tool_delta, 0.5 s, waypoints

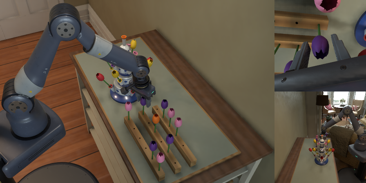R 27 934 886, 9 99 10, -75 0 66, 45. Base. Camera 1075, 0 70 71, 100 0 0

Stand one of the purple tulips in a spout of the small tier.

R499500493500500500478 B500500500
